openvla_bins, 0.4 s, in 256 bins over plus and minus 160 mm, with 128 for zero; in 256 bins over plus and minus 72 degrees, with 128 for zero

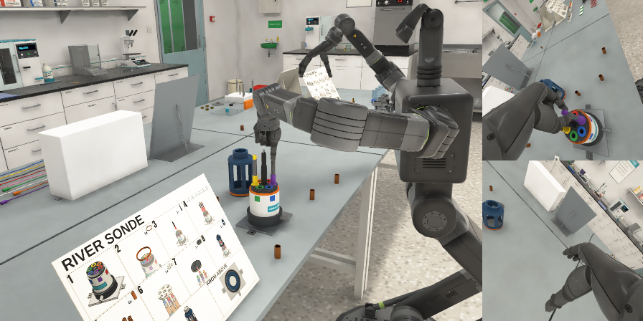R 309 -356 1636, 3 94 34, -96 -7 28, 96, tips 15 -12 123, 21 106 124, 4 106 125, -13 107 122, -28 104 102. L 96 -16 1203, 3 94 35, -2 35 -94, 0, tips 15 -36 124, 18 -57 126, 7 -45 64, -10 -43 57, -22 -41 52. Base. Camera 626, -3 -94 -34

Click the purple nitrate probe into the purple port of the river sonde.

128 128 128 128 128 128 255 128 128 128 128 128 128 128 128 128 128 128 128 128 128 128 128 126 128 128 128 128 0 128 128 128 128 128 128 128 128 128 128 128 128 128 128 128 128 128 128
